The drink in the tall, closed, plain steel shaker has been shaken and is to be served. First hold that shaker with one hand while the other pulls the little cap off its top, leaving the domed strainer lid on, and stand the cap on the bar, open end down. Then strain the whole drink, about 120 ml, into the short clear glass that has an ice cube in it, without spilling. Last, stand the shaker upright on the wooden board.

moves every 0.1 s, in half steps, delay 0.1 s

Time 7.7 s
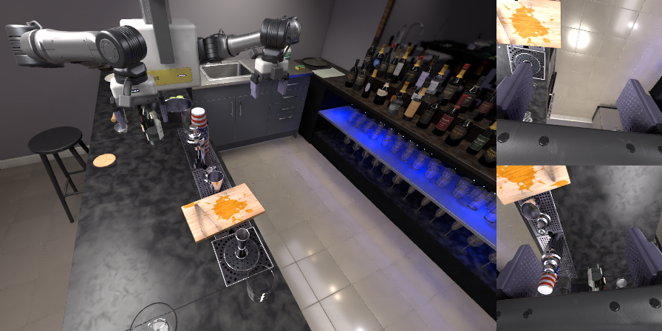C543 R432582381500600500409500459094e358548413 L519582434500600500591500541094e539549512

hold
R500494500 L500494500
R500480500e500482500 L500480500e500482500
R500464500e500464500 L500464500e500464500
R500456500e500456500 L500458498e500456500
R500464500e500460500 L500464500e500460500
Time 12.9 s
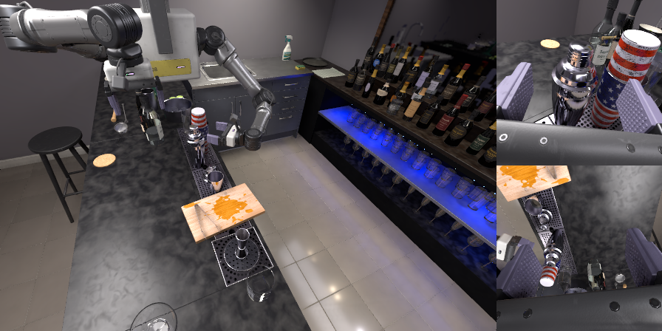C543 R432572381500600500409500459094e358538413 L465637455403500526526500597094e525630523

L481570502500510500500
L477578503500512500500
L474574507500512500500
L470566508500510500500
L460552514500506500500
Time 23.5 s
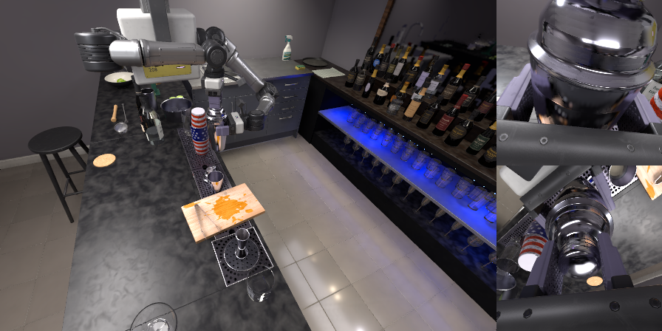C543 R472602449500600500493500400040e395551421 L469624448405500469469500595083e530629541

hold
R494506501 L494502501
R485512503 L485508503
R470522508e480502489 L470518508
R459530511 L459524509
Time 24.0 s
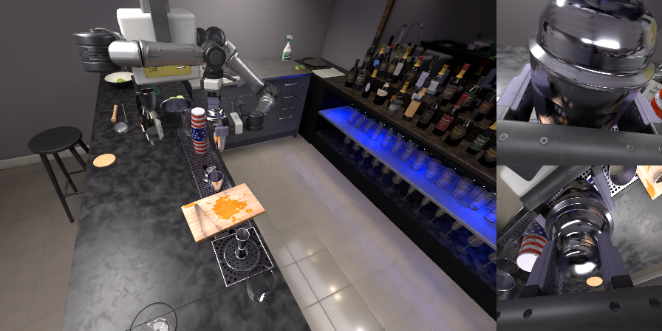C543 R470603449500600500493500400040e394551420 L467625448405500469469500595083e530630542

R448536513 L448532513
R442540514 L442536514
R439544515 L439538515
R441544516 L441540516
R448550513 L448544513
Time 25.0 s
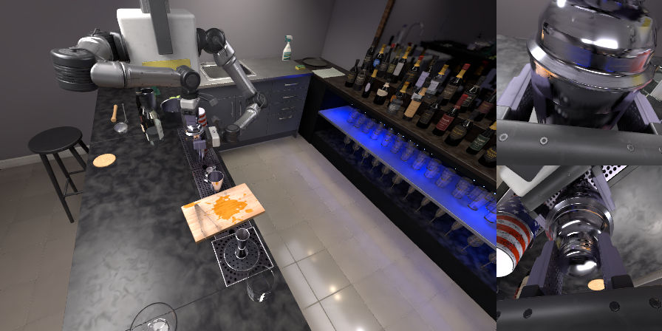C543 R446625455500600500493500400040e379562412 L443648454405500469469500595083e516644544

R498550502 L498546502
R500540500 L500536500
R500530498 L500526498
R500522500 L500516498
R500514500 L502508500
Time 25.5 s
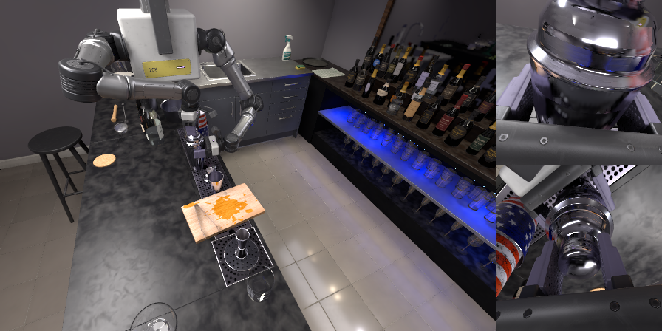C543 R445639456500600500493500400040e380569412 L441661454405500469469500595083e511648545

R500510500 L502504500
R500510500
R498516500
R498520500
R498524502
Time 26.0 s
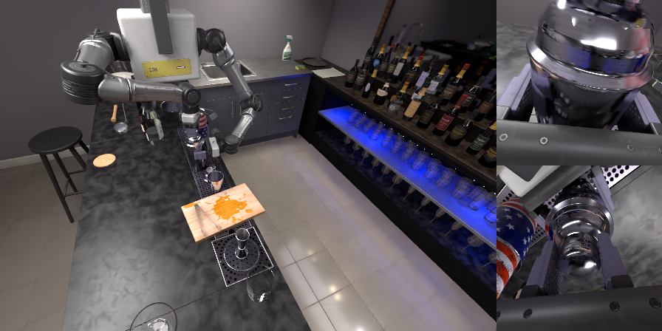C543 R445641455500600500493500400040e380571412 L442663454405500469469500595083e510648545

R496524501
R496518501
R496510501
R496502501
R496494501
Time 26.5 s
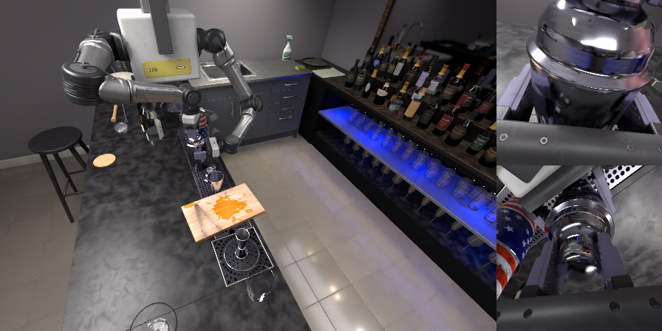C543 R445642456500600500494500400040e380571412 L442663454405500470470500595083e510648545

R498488500
R500488500 L500500498
hold
hold
R500498500 L502504500
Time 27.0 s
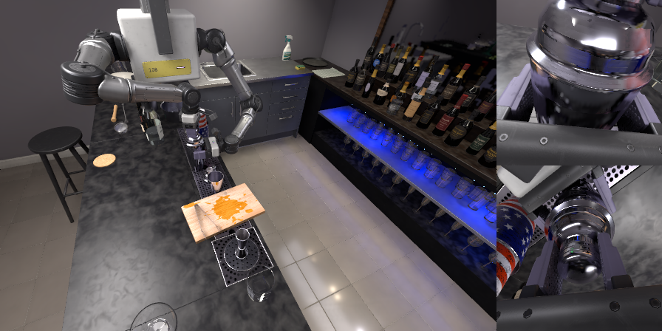C543 R445641455500600500493500400040e380571412 L441662454405499470470500595083e510648545

R500502500502502500510 L502504500500498498511
R500502500500502500509
hold
hold
L500500500
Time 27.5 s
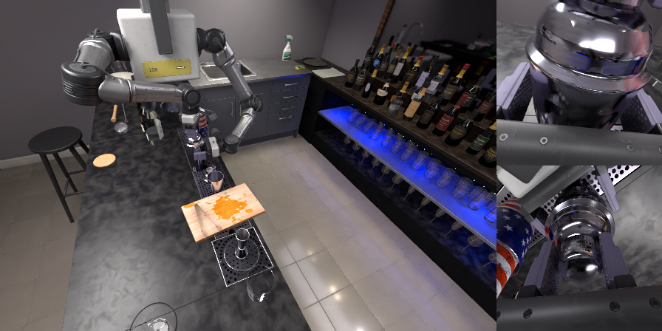C543 R445642456501600499493500400043e380571412 L441662454405500469469500595094e510648545

hold
hold
L500496500
R500498500 L500492500
L502484500
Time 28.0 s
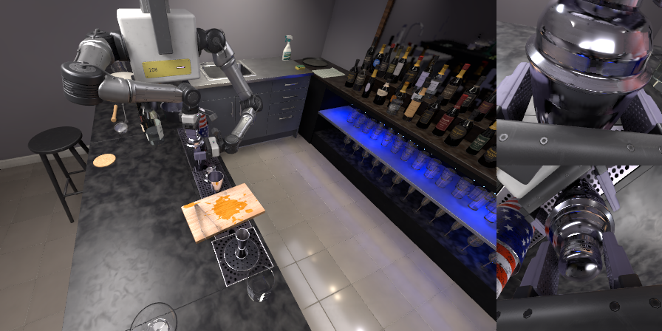C543 R445642455500600500493500400049e380571412 L441662454405500469469500595094e510648545

R500498500 L504476501e515488497
R500498500 L504472501e517486498
R500496500 L502468500e515488497
L500470500
R500496500 L500474500
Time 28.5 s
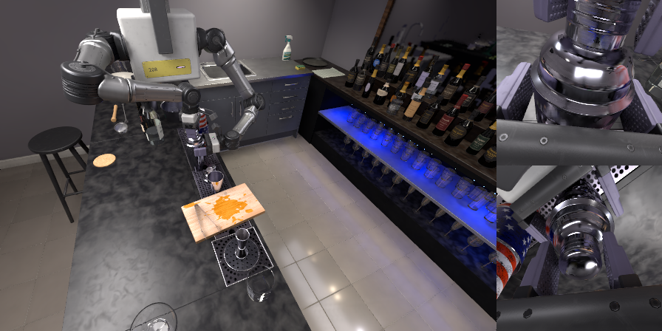C543 R445641455500600500493500400049e380571412 L442657454405500469469500595094e514645545

L500482500
R500498500 L500488500
hold
hold
R500500500500500500460 L500500500500500502460
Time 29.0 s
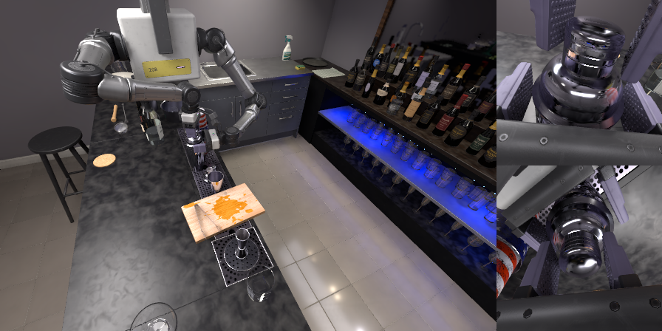C543 R445640456500600500493500400049e380570412 L442651454405500469469500595094e516644545

R500500500500500500460 L500500500500500502460
R500500500500500500460 L500500500500500500460
R500500500500500500460 L500500500
R500500500502500500490 L500500500500500500460
R500500502502500500490 L500500500500500500490
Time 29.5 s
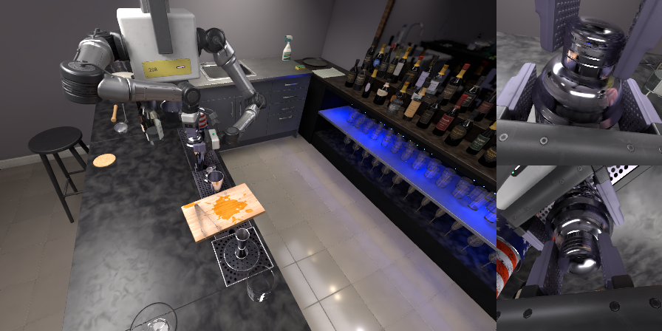C543 R445640455500600500493500400040e380570412 L442651454405500469469500595086e515644545

R500500502500500500490 L500500500500500500490
L500500500500500500490
hold
hold
hold
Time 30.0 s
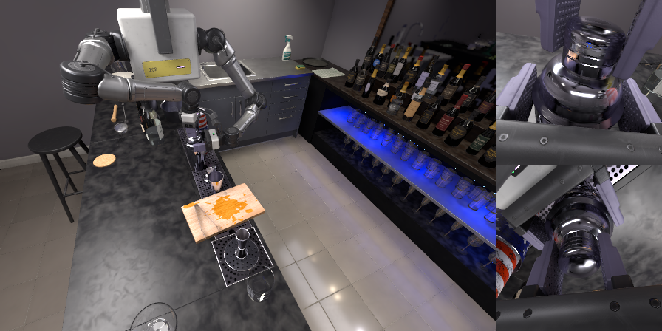C543 R445640455500600500493500400040e380570412 L442651454405500469469500595086e515644545

hold
R500498502
R500496502
R500492500
R500488500
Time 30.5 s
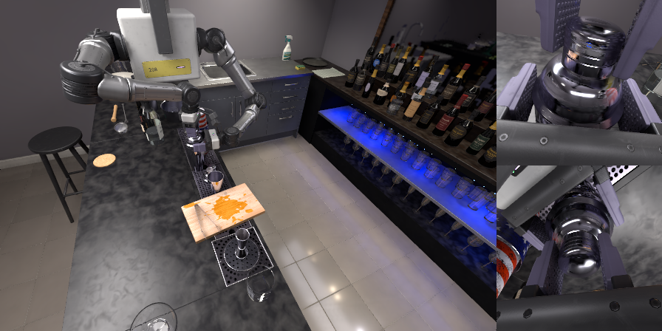C543 R445640456500600500493500400040e380570412 L442651455405500469469500595086e515644545

R500484500
R500480500
R502478502
R502478500
R500490500
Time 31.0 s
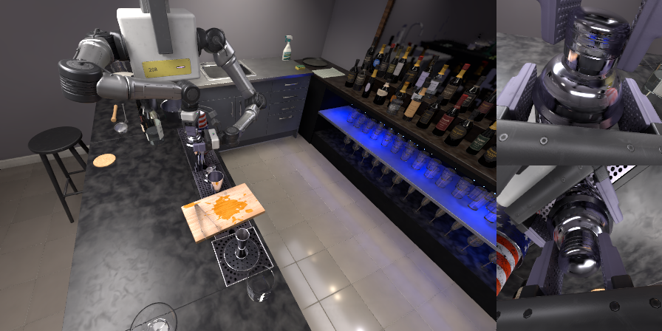C543 R445637456500600500493500400040e379568412 L442651455405500469469500595086e515644545

R500496500
hold
R500500500
hold
hold
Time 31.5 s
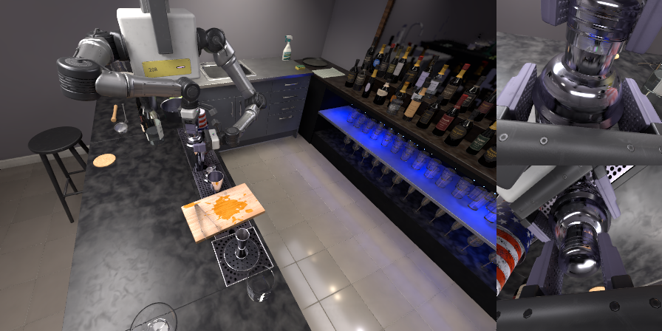C543 R445636456500600500493500400040e379568412 L442651454405500469469500595085e515644545

L500500500500500500510
hold
hold
hold
hold
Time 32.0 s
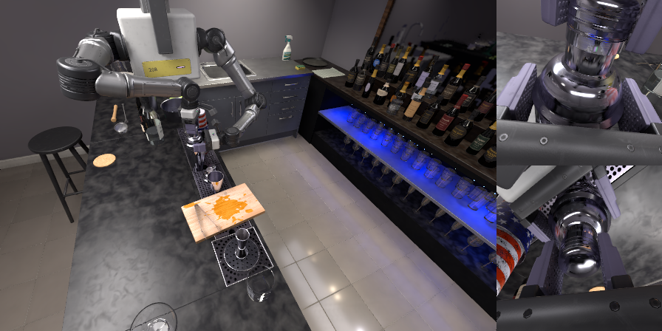C543 R445636456500600500493500400040e379568412 L442651454405500469469500595085e515644545

hold
L500502500
L500508500
L500520500
L498532500
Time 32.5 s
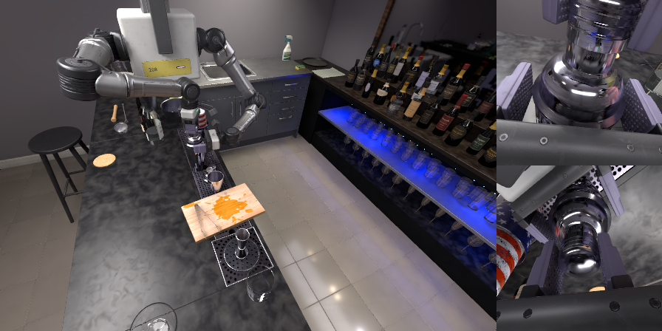C543 R445636456500600500493500400040e379568412 L442652454405500469469500595094e515644545

L498538500
L496538499
L496534499
L498524500
L500512500
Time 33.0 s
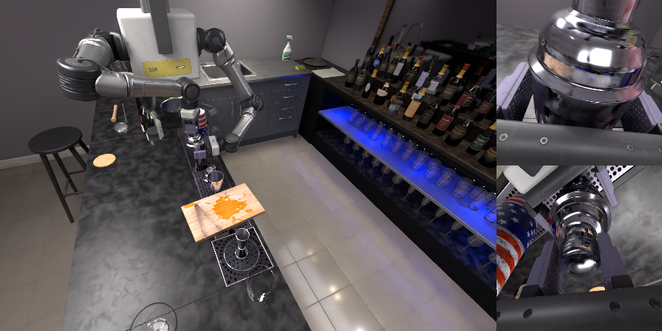C543 R445636456500600500493500400040e379568412 L441661454405500469469500595094e511647545

L500504500
hold
L500500500500500500460
L500500500500500500460
L500500500500500500460
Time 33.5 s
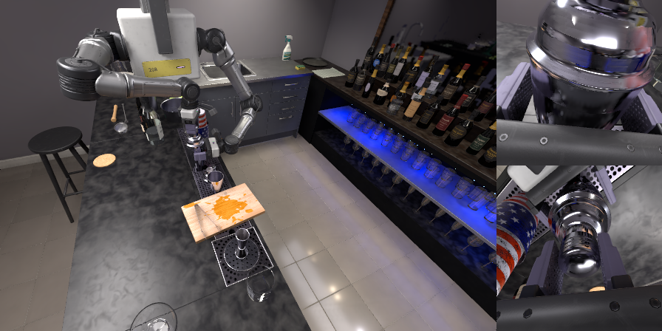C543 R445636456500600500493500400040e379568412 L441663454405500469469500595094e510648545

hold
L500500500500500500460
L500500500500500500460
L500500500500500500490
R500496500 L500500500500500500490
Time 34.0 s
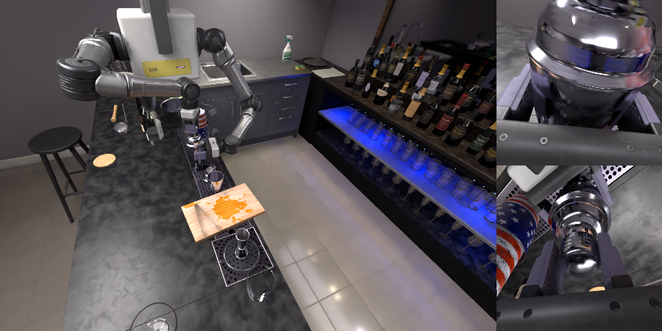C543 R445636456500600500493500400040e379568412 L441663454405500469469500595083e510648545

R500490500 L500500500500500500490
R500478500
R498466500
R493456494
R485452486
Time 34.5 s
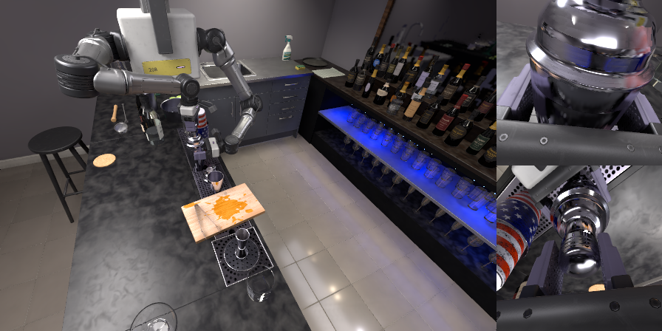C543 R445632456500600500493500400040e379565412 L441663454405500469469500595083e510648545

R469452475 L500494500
R453458461 L500486500
R437468449500502500500e418472490 L503468497500498500500
R432480444500508500500 L507450495500494500500
R430492444500516500500 L513428497500492500500
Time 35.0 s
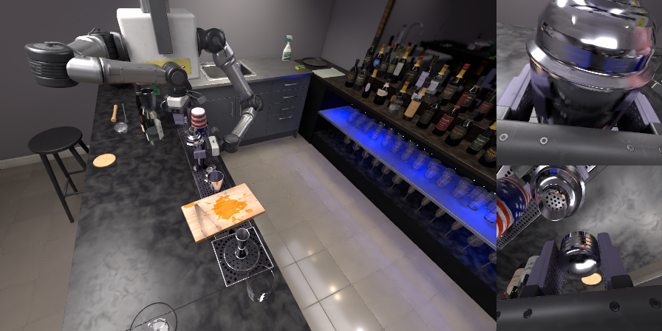C543 R437621449500600500493500400040e364557409 L441661454405500469469500595083e512647545

R432504444500522502500 L521414496500488500500
R434516445500528502500 L532414493498484500500
R438522448500532500500 L545418491498482502500
R442522455500530500500 L559430490500480502500e543458520
R451520461500526500500 L574442488500478500500
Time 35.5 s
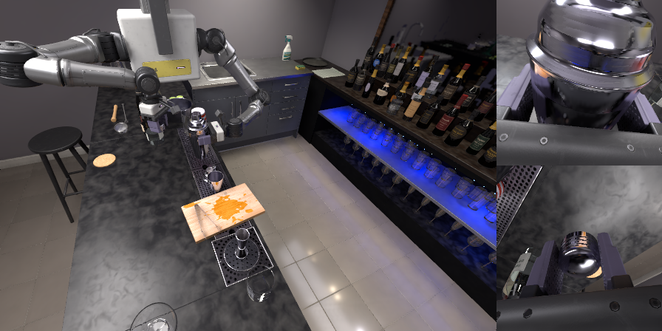C543 R417622432500600500471500404040e340559409 L449639453410500457457500590083e522639548

R467514472500520500500 L589454485500476500500
R480510481500512500500 L594462484500476502500
R490504490500506502500 L587468486500478502500
L574474488498480500500
L553480491498484500500
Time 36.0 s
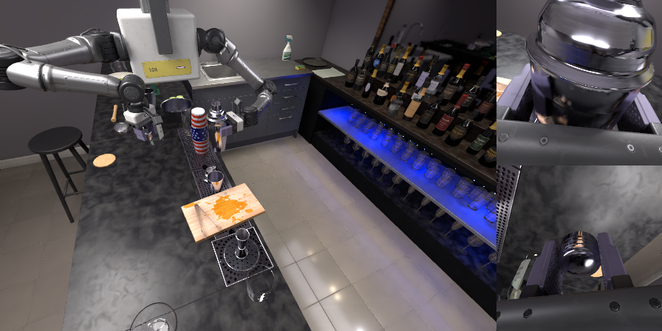C543 R408625426500600500456500410040e330561411 L471627449421500439439500579083e530630556

L532486495500490500500
L513494497
hold
hold
hold
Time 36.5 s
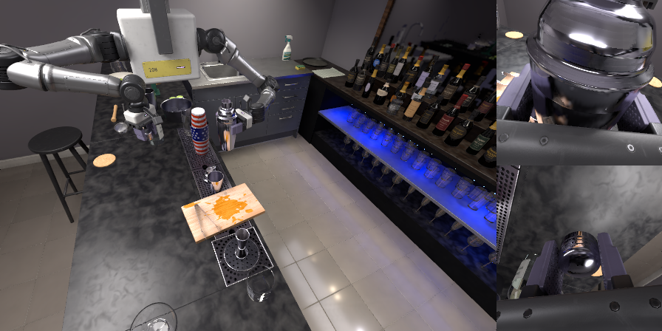C543 R408625426500600500456500410040e330561411 L479624448426500433433500574083e532627558

hold
B506500500
L500498500 B515500500
L503496497 B527500500
B537500500
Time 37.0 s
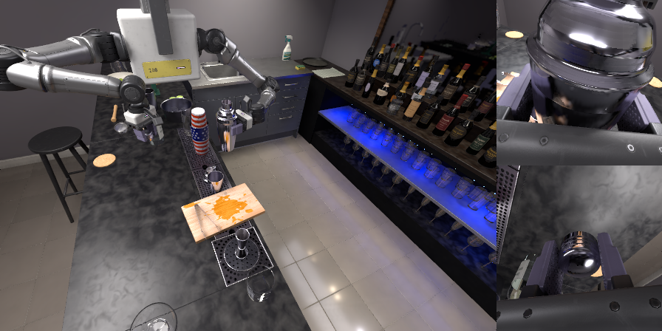C543 R409625424500600500456500410040e331561408 L480624446426500433433500574083e533627556

B547499500
B554499500
B560500500
B564500500
B567499500
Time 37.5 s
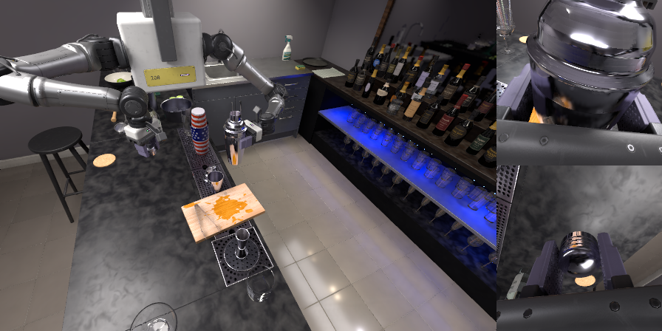C543 R419625400500600500456500410040e341561385 L491624422426500433433500574083e544627532

B567499500
B566500501
B563500501
B557499500
B550499500
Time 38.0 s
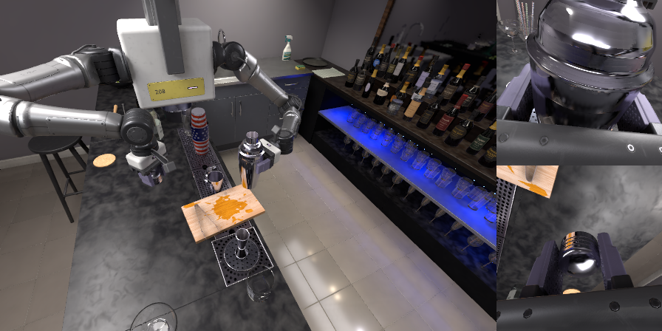C543 R434625367500600500456500410040e356561352 L505624389426500433433500574083e558627500

B542500500
B532500500
B522500500
B511500500
hold
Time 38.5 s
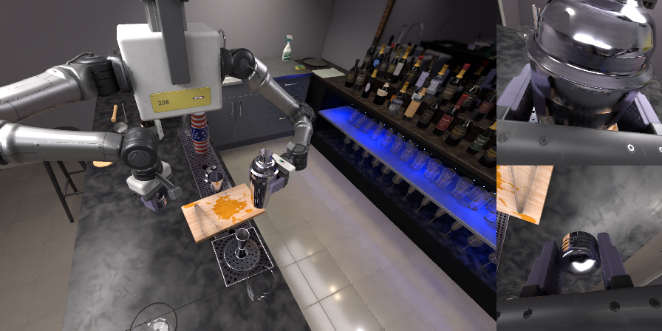C543 R442625347500600500456500410040e364561332 L514624369426500433433500574083e566627480

hold
hold
hold
hold
hold
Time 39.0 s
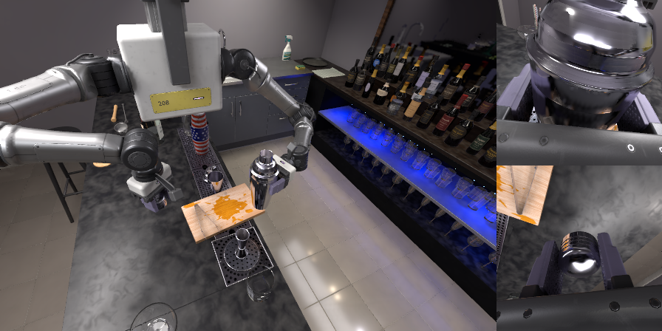C543 R443625347500600500456500410040e364561332 L514624369426500433433500574083e566627480

R498510500 L503502497497498497500
R495526497 L506506489495494495500
R487548495 L513514480490490490500
R483566492 L519520471485486484500
R481584492 L523528462482484482500
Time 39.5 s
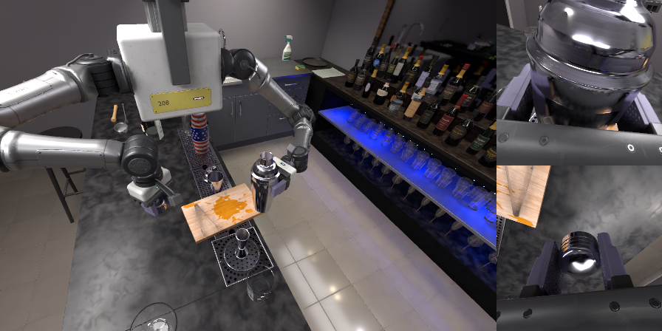C543 R441631347500600500456500410040e363565332 L515626367429500430430506571083e565628479

R479598491 L526532455480482479500
R480602489e495550503 L532534448478480477500
R481602492e499550504 L535534444479480475500
R485600493e503554505 L538534441481480473500
R489600495e511552505 L540534439484480472500
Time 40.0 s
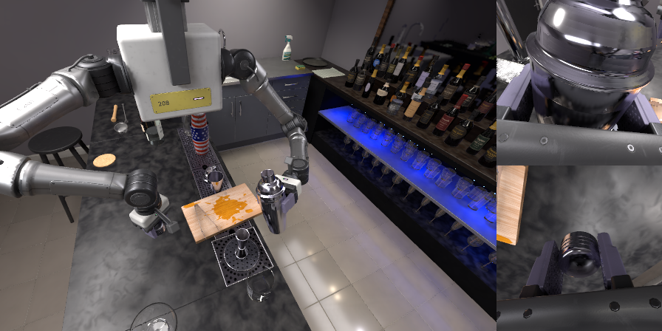C543 R436656344499600500456500410040e362578332 L523635355441500419424534555083e557638473

R493598496 L540536437484480472500
R495592497 L541536433484480472500
R497578497 L539534433486480472500
R498562498 L541534433486480470500
R500544500 L543534436486480470500
